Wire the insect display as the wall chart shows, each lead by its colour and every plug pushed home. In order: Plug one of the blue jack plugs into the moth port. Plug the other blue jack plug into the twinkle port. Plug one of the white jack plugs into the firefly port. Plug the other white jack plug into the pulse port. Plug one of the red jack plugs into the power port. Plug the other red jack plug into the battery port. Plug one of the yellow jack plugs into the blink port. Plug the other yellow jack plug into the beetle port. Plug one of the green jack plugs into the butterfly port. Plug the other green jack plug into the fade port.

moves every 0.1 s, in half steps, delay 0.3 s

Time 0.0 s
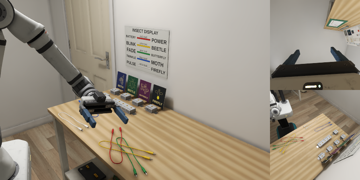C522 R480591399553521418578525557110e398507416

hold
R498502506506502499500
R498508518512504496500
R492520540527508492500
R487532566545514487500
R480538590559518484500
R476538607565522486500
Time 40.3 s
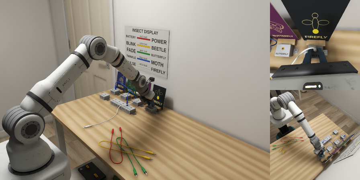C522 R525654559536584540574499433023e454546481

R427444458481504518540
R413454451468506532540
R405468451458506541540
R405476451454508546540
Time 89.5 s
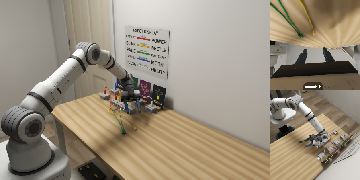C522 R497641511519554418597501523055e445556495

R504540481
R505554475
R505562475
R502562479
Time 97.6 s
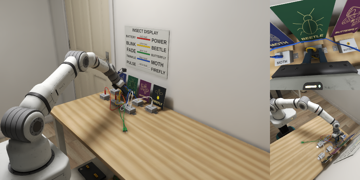C522 R483654608545584530556499417023e428568509

R467420445489488515500
R471430423481478525500
R481448406471468532500
R487466400465464537500
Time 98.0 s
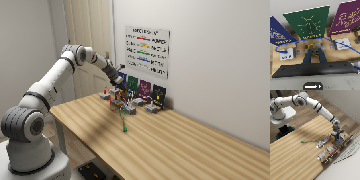C522 R480647605545584530557499418024e426558505

R492482396460460537500
R496492393457460537500
R501496390455460534500
R504498390453462530500
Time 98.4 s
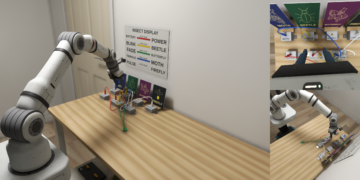C522 R474633587521596520572498431056e429543495

R507498388451462527500
R509498387450460523500
R511494386446460518500
R511494386446460513500
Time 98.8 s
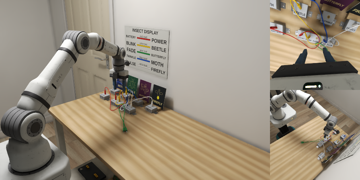C522 R474631565497600492589499454056e435543491

R515494388445460511500
R517494388445460509500
R519496387443462503500
R519502390446462499500
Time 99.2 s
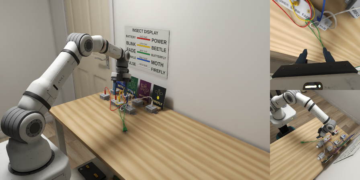C522 R476630542492590456598500480056e438545492

R518518393454468497500
R518534400466476497500
R515548424479486498500
R509552453490492500500
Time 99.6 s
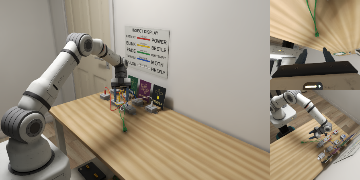C522 R480630520505567426600500507056e437545492

R504540478
R502522489
hold
hold
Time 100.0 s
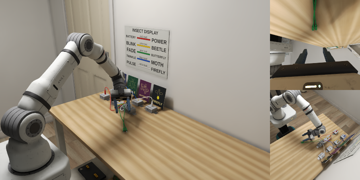C522 R483638504515554417598501519056e439545492

R500500500
hold
R500502500500500500475
R495512503499504498500
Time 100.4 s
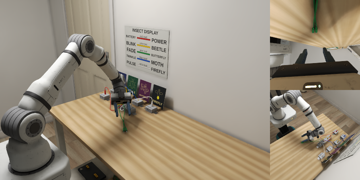C522 R483641503516554417598501520056e439546492

R488526508501508497500
R477548513502518499500
R470564516500524500500
R476570512500520500500
R485564503
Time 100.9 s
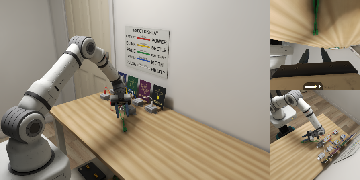C522 R482645504513554417599500516036e440548493

R492542496
R498522494
R500508490
R501502480
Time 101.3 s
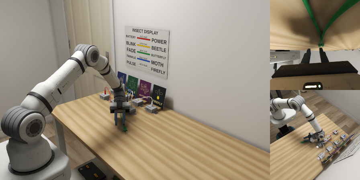C522 R478658505504554416600500505031e443558498

R500498468
R502498460
R501500456
R501502456
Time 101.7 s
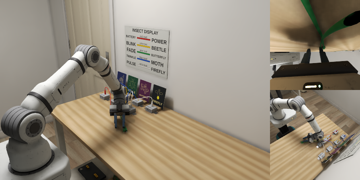C522 R477660502504554416600500505031e443559498

R501504453
R501504453
R502504460
R502500472498502501525
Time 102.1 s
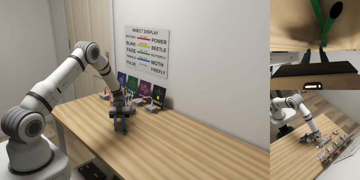C522 R478659494504554416600500505031e444554495

R501488487
R504470499
R511448516
R518438526
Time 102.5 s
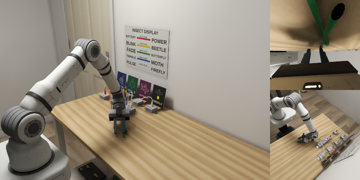C522 R478659487504554416600500504031e445551492

R524442527
R521456524
R516474516500500500500
R508486509
